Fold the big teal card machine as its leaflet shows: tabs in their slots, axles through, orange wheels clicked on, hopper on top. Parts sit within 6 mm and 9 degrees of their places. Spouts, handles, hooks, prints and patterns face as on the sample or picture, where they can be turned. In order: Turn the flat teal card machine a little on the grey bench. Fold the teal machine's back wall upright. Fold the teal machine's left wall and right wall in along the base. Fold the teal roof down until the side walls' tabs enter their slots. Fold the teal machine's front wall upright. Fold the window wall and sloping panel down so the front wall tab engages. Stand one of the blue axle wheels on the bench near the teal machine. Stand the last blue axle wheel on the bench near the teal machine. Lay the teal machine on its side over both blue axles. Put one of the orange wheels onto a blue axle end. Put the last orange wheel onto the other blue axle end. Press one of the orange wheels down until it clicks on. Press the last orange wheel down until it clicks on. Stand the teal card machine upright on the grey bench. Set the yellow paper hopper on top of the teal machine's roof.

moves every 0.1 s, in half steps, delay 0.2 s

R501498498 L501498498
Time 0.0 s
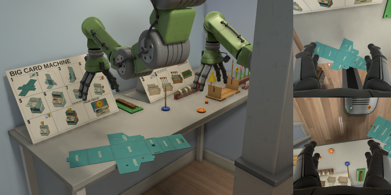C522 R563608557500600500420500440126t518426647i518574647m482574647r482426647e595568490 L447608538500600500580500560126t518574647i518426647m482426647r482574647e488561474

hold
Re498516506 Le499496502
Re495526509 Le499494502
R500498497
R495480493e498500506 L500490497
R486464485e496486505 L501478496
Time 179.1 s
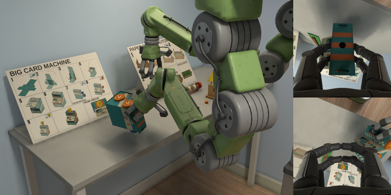C522 R500602557495600501456499410000t518492630i518504630m482507630r482494629e564563516 L483624519456571554453533418047t518531646i518469646m482469646r482531646e540605418

L500484500531458458500
L500484500531458458500
L498484499530458460500
Rr500502499 L498484499528458458500
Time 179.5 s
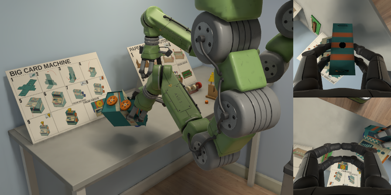C522 R500602557495600501456499410000t518492630i518504630m482507630r482494630e564563516 L483621519460572557493560420047t518531646i518469646m482469646r482531646e540603418

Rm500498499 L497488500528458458500
L494494500528458458500
L492496501527458457500
L490492502525458456500
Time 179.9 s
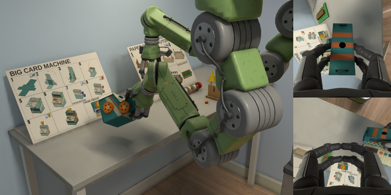C522 R500602557495600501456499410000t518492630i518504630m482507630r482494630e564563516 L482618519464571560536570438047t518531646i518469646m482469646r482531646e540602419

L490490505525458456500
L490492505525458456500
L492496503524458457500
L495502503522458456500
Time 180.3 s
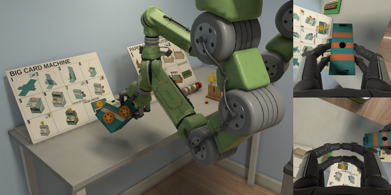C522 R500602557495600501456499410000t518492630i518504630m482507630r482494630e564563516 L480617520468571563573560468047t518531646i518469646m482469646r482531646e538601420

L497510500521458455500e497502503
L500512500522458453500e498502499
L498512499521458455500e500500497
L500514500520460456500e498500499
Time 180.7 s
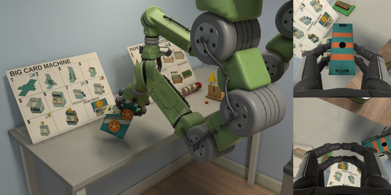C522 R500602557495600501456499410000t518492630i518504630m482507630r482494630e564564516 L479618521473571565594534503047t518531646i518469646m482469646r482531646e538600421

L501518498514468465500
L501522498510480477500
L501520498505490488500
hold
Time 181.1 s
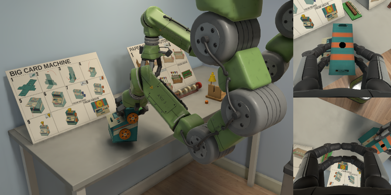C522 R500602557495600501456499410000t518492630i518504630m482507630r482494630e564563516 L479622521476571567595503530047t518531646i518469646m482469646r482531646e538600420

hold
Rt500501500
hold
Rt500501499
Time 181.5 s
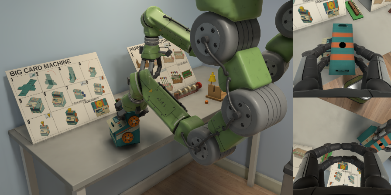C522 R500602557495600501456499410000t518491630i518504630m482507630r482494630e564563516 L479624521477571567594500533047t518531646i518469646m482469646r482531646e538601420

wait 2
L500508500
L500518500498498499500
L500520500
L501514498
hold
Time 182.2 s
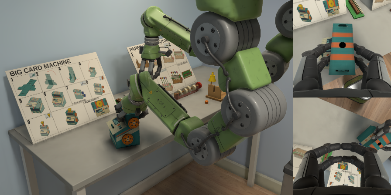C522 R500602557495600501456499410000t518491630i518504630m482507630r482494630e564563516 L478627521477571566594500534047t518531646i518469646m482469646r482531646e538601420

hold
L503500500
hold
Lt500492498i500512497m500512497r500488497
Lt500497499i500504499m500504499r500496499
Lt500501500i500499500m500499500r500501500
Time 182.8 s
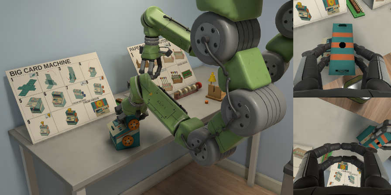C522 R500602557495600501456499410000t518491630i518504630m482507630r482494630e564563516 L478628521477571566594500534050t518533646i518467646m482467646r482532646e538601420

Lt500501500i500499500m500499500r500501500
Rr500501499 Lt500502500i500499500m500499500r500502500
Lt500503500i500498500m500498500r500502500
Lt500506500i500494500m500494500r500506500
Rr500502499 Lt500507500i500493500m500492500r500507500
Lm500494500
hold
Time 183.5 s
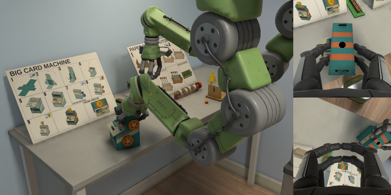C522 R500602557495600501456499410000t518491630i518504630m482507630r482493630e564563516 L478628521477571566594500534058t518537646i518464646m482464646r482536646e538601420

L503496497
L506486487
L508474475
L511468469
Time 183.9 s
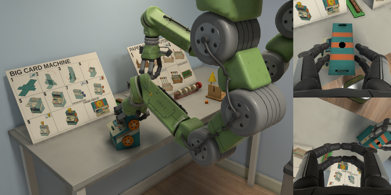C522 R500602557495600501456499410000t518491630i518504630m482507630r482493630e564563516 L479628521477571566594500534065t518541646i518460646m482460646r482540646e539601419

L512466468
L511470472
Rt500502500 L510476479
L508486488
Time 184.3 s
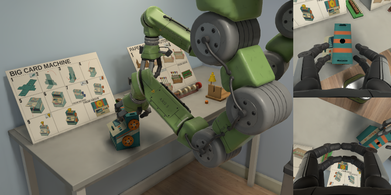C522 R500602557495600501456499410000t518491630i518504630m482507630r482493630e564563516 L480621515477571566594500534065t518541646i518460646m482460646r482540646e542600415

hold
Rr500503499
L500498500
hold
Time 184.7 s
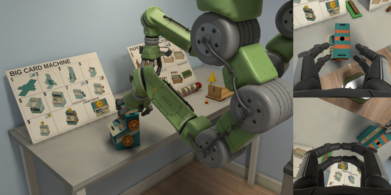C522 R500602557495600501456499410000t518492630i518504630m482507630r482493630e564563516 L481619513477571566594500534065t518541646i518460646m482460646r482540646e542599415

hold
Rt500501499
hold
Rr500502499
hold
R501496498 L501496498
R503480500503504503500t500497500i500503500m500503500r500496500 L501486498
R506470502506510505500t500489501i500513501m500513501r500486501 L501474498
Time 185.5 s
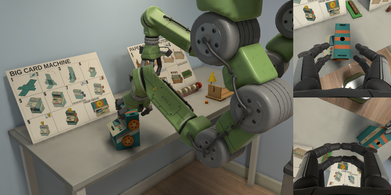C522 R500602557495600501456499410000t518491630i518504630m482507630r482494630e564563516 L481619513477571566594500534065t518541646i518460646m482460646r482540646e542599415

R509488511511520512500t500485501i500520501m500519501r500481501 L498462499
R513516519516528519500t500487501 L494456500
R515528526517532523500 L485458505
R513528527517530523500m500503500 L477466509
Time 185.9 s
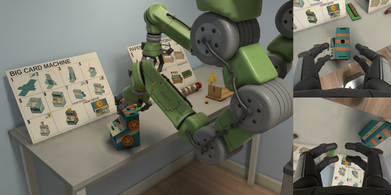C522 R501600560488599510444501417027t518478631i518521631m482522631r482478631e568568514 L480612513477571566594500534065t518541646i518460646m482460646r482540646e541597417

R512524523513526519500t500500499r500499500 L477474509
R510518516509518513500 L483480507
R506508508506510508500r500501500 L490488502
Rm500499500 L498494499
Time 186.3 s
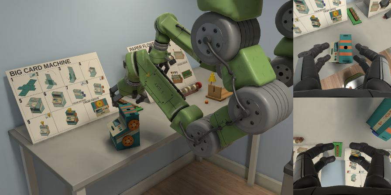C522 R503605565477595523429500429033t518475631i518525631m482525631r482474631e574578511 L476606515477571566594500533065t518541646i518460646m482460646r482540646e536595421

Ri500499499
hold
R501500498r500501500
B501496500
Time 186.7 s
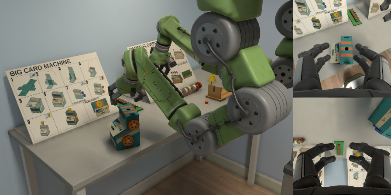C522 R503605565476594524428500430033t518476630i518524631m482525631r482475631e575579510 L475605515477571566594500534065t518541646i518460646m482460646r482540646e536595422

L501500498 B502488500
B504479500
B506470500
B507462499
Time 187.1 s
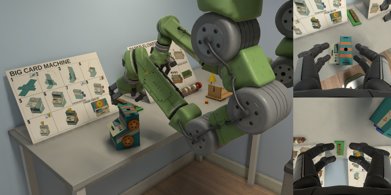C522 R504605568477594525428501430032t518476630i518524630m482525631r482476631e578579514 L477605517477571566594499534065t518541646i518460646m482460646r482540646e539595426

B508455499
B510450500
B511445500
B511440499
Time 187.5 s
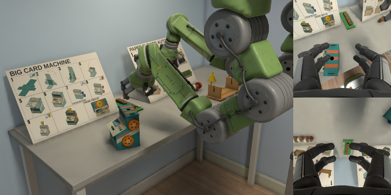C522 R518605587476594524428500430032t518476630i518524630m482525631r482476631e589579530 L491605536477571566594500533065t518541646i518460646m482460646r482540646e549595441

B512436499
B513434500
B513433500
B512434499
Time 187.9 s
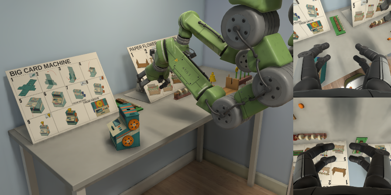C522 R532605607477594525428500430032t518476630i518524630m482525631r482476631e604579552 L504605556477571566594500533065t518541646i518460646m482460646r482540646e565595463

B512435499
B512437499
B511441500
B510446500
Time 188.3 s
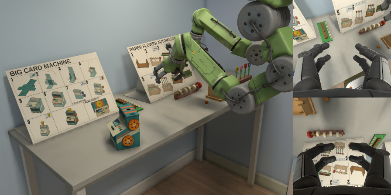C522 R549605631476594524428500431032t518476630i518524630m482525631r482476631e621579575 L521605580477571566594500533065t518541646i518460646m482460646r482540646e582595486

B509451500
B508458499
B507465499
B506473500
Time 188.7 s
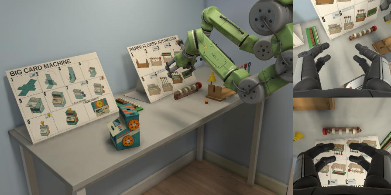C522 R562605649476594524428500431032t518476630i518524630m482525631r482476631e634579592 L535605598477571566594500533065t518541646i518460646m482460646r482540646e594595504

B504482500
B502491500
hold
hold
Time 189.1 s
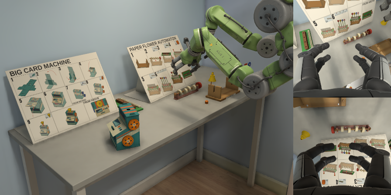C522 R567606656476594524428500431032t518476630i518524630m482525631r482476631e639579600 L539605605477571566594500533065t518541646i518460646m482460646r482540646e599595511

hold
hold
hold
hold
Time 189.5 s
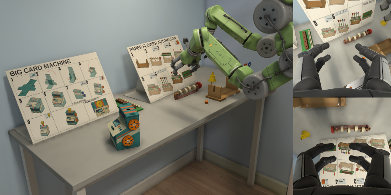C522 R566605655477594525428500431032t518476630i518524630m482525631r482476631e639579600 L539605604477571566594500533065t518541646i518460646m482460646r482540646e599595511

hold
hold
hold
R510490516
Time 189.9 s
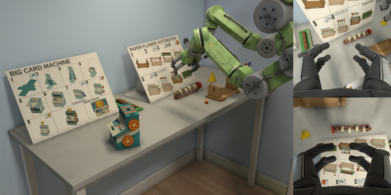C522 R567605655477594524428500431032t518476630i518524630m482525631r482476631e639579600 L539605605477571566594500533065t518541646i518460646m482460646r482540646e599595511

R521486540
R533504563
R540528577
R543542582
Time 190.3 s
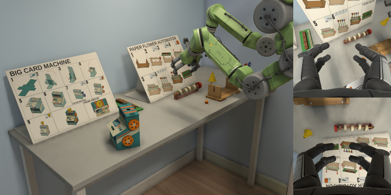C522 R570605663477594524428500431032t518476630i518524630m482525631r482476631e639578603 L539605605477571566594500533065t518541646i518460646m482460646r482540646e599595511

R541544583
R541544583
R541540583
R542536586
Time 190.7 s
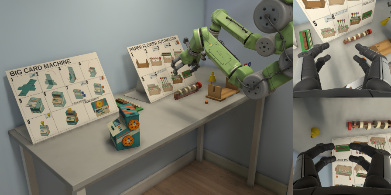C522 R579614681477594524428500431032t518476630i518524630m482525631r482476631e642581611 L539605605477571566594500533065t518541646i518460646m482460646r482540646e599595511

R540534588
R539536589502498501500
R536538587
R531542580
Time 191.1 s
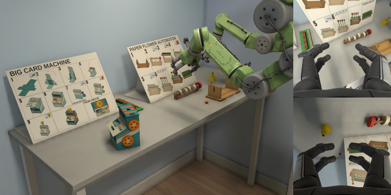C522 R588622700476594523428499430032t518476630i518524630m482525631r482476631e644579622 L539605605477571566594500533065t518541646i518460646m482460646r482540646e599595511

R528546569
R519544543
R509536521
R503520505
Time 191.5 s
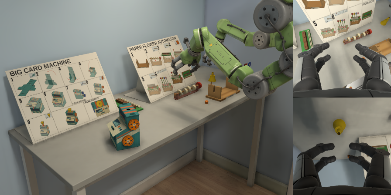C522 R594632715476594523429499430032t518476630i518524630m482525631r482476631e645576631 L539605605477571566594500533065t518541646i518460646m482460646r482540646e599595511

hold
R500498497
hold
hold
